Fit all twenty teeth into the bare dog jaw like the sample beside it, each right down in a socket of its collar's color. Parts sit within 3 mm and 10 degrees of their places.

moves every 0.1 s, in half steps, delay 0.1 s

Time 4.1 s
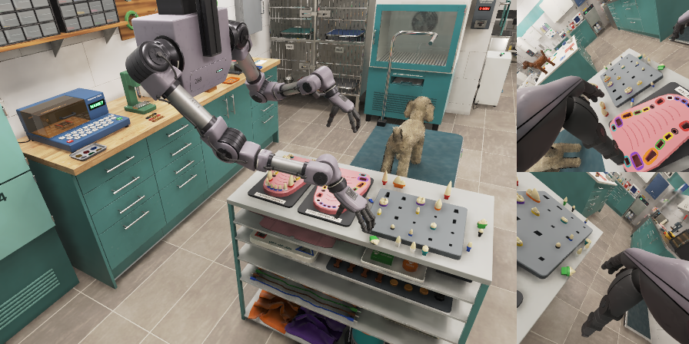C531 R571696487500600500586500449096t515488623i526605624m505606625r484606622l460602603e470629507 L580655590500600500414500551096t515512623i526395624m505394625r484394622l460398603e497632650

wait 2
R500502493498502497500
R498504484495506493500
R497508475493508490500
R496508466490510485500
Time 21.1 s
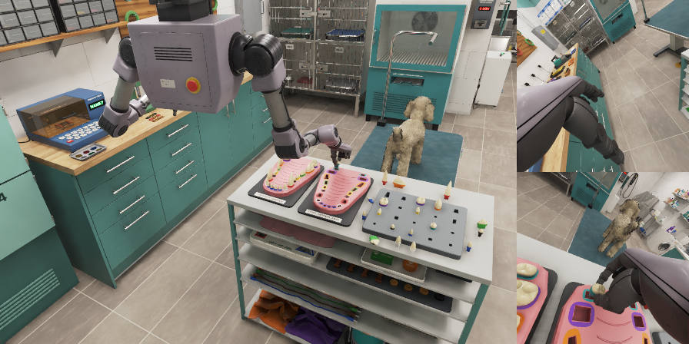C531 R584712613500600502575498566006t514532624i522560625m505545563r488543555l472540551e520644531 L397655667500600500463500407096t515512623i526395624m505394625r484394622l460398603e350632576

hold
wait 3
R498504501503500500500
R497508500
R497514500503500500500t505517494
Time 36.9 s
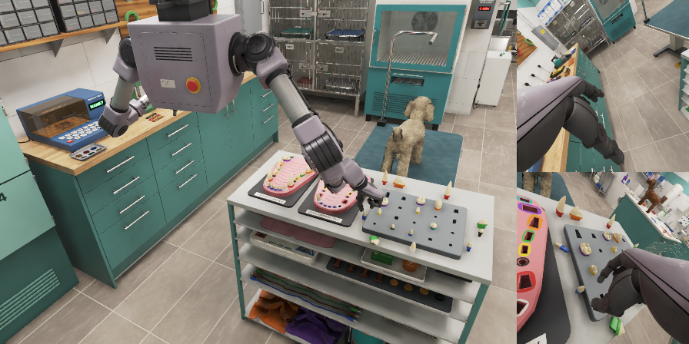C531 R596710519499600500599501514016t515525625i522569626m505543574r489540566l473538559e537613459 L397655667500600500463500407096t515512623i526395624m505394625r484394622l460398603e350632576

R571500445498562501500
R569500446498562501500
R569500446498562501500
R569502446498562501500
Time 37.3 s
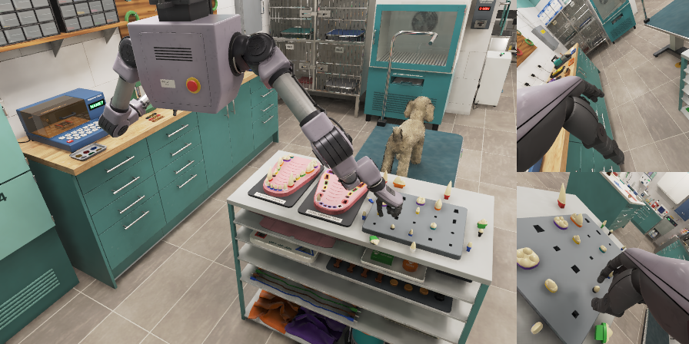C531 R611709507498600501595502468016t515525625i522569626m505543574r489540566l473538559e544612464 L397655667500600500463500407096t515512623i526395624m505394625r484394622l460398603e350632576

R564504452498556501500
R556506458498548501500
R536514472500532500500
R515520487500516500500
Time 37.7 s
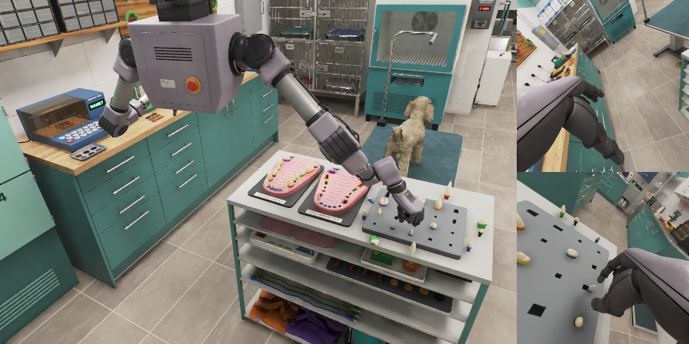C531 R625710496498600501574503433016t515525625i522569626m505543574r489540566l473538559e550615473 L397655667500600500463500407096t515512623i526395624m505394625r484394622l460398603e350632576

R500516497
hold
R501500502500500500500
hold
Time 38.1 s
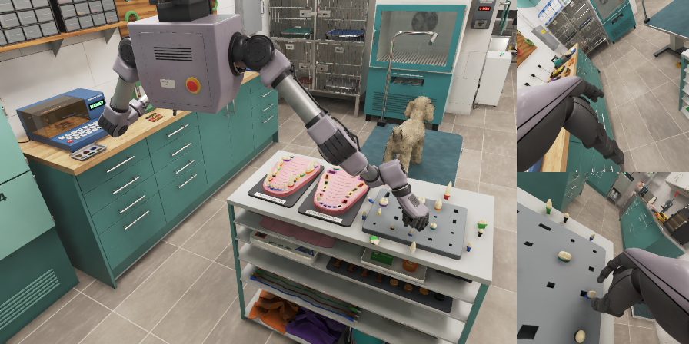C531 R627713494498600502569503427016t515525625i522569626m505543574r489540566l473538559e550619478 L397655667500600500463500407096t515512623i526395624m505394625r484394622l460398603e350632576

hold
hold
R500510500500502500500t500502500i500498500
R498522501t500505500i500495500
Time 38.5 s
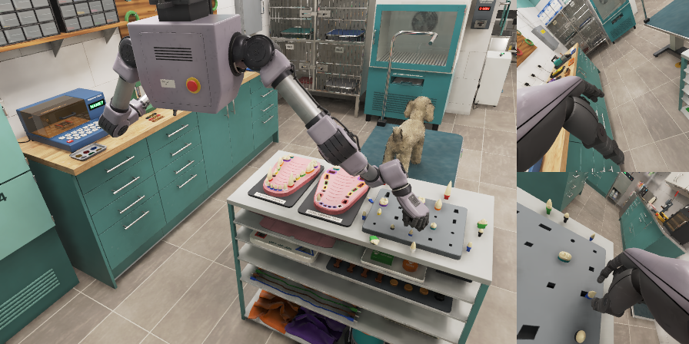C531 R627713494498600502569503427016t515525625i522569626m505543574r489540566l473538559e550619478 L397655667500600500463500407096t515512623i526395624m505394625r484394622l460398603e350632576

R497530502500502500500
R498530501499502498500t500505500i500495500
R500524500t500505500i500495500
R500514500t500504500i500495500
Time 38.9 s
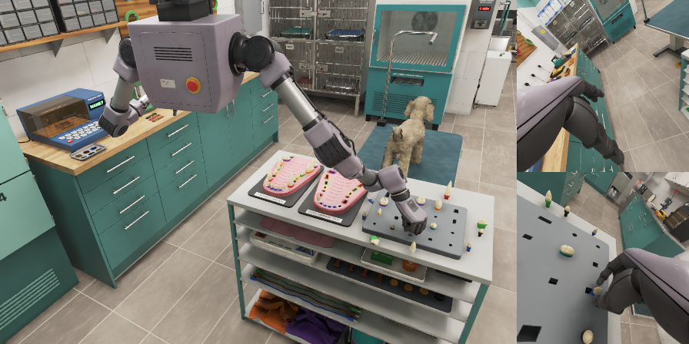C531 R627719495498600502567503426007t515530625i522563626m505543574r489540566l473538559e548624483 L397655667500600500463500407096t515512623i526395624m505394625r484394622l460398603e350632576

R500508500t500505500i500495500
Rt500505500i500495500
Rt500500499i500495500
R500498500t501504499i500497499
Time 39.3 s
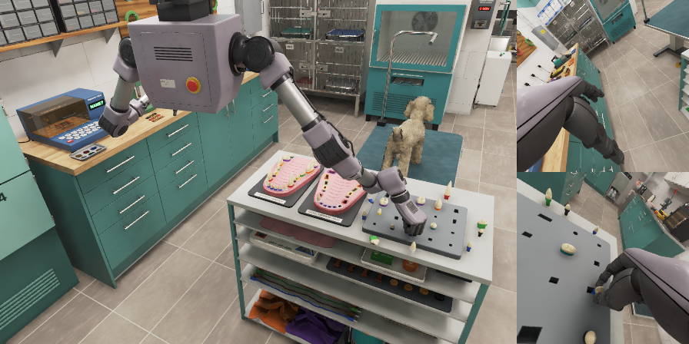C531 R627720495498600501567502426002t515534625i521558626m505543574r489540566l473538559e547626486 L397655667500600500463500407096t515512623i526395624m505394625r484394622l460398603e350632576

R500486500t501511496i499491496m500500498r500500498l500500499
R500470500t502518494i499486493m500500497r500500497l500500497
R499448498t502519494i499483493m500500497r500500497
R493436505500498500500m500500497r500500497l500500498
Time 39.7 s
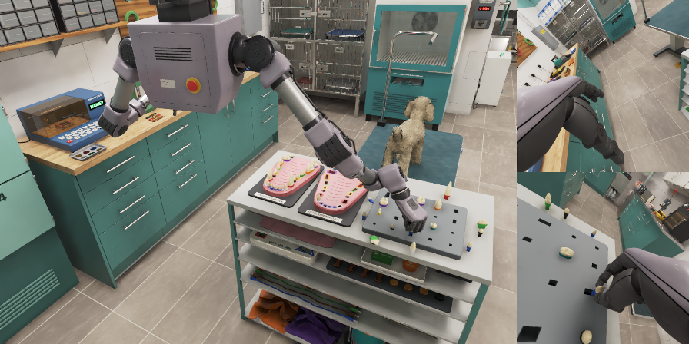C531 R627716495498600502567502426000t514535624i521557625m505543572r489540564l473538557e548623482 L397655667500600500463500407096t515512623i526395624m505394625r484394622l460398603e350632576

R471450521500488500500m500500497r500500497l500500498
R445474539500478500500t505516494m500500497r500500497l500500498
R419492555500470500500i499483492m500500497r500500497l500500498
R403498567500464500500
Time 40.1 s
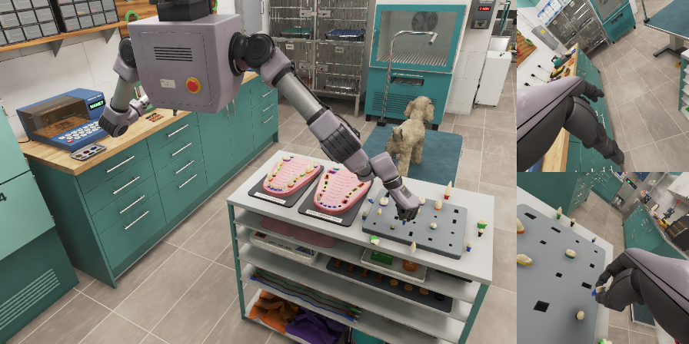C531 R619707501499600501575501434000t512536624i521557626m505543568r489540560l473538554e550613470 L397655667500600500463500407096t515512623i526395624m505394625r484394622l460398603e350632576

R396500571500460497500t506516494m500500497r500501498l500501498
R396502571500460497500
R395502573500460497500
R396502571500460497500i499484493m500501498r500501499l500501499
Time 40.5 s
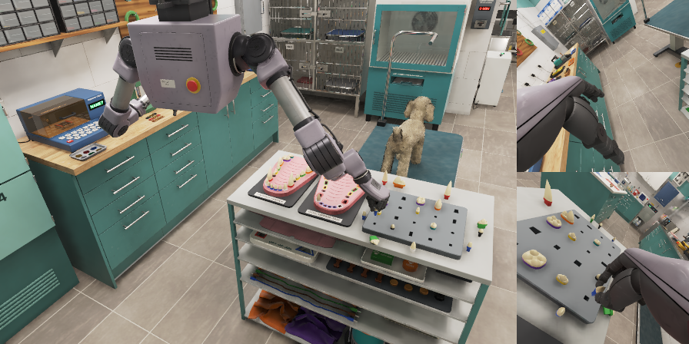C531 R596706516501600500591499459000t513536624i521556625m505543565r488541558l473539552e538618464 L397655667500600500463500407096t515512623i526395624m505394625r484394622l460398603e350632576

R399502569502460499500
R399500572502460499500
R399500572502460499500m500501499r500501499l500501499
R398502570502462499500
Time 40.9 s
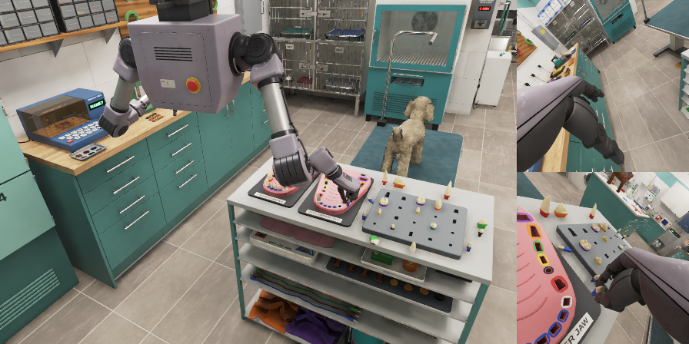C531 R574706531503600501599497488000t513536624i521556625m505544563r488542557l472540552e516628465 L397655667500600500463500407096t515512623i526395624m505394625r484394622l460398603e350632576

R408508563500464497500
R422514556502470499500
R453522534503482500500
R479526515503490500500t507517495i499483493
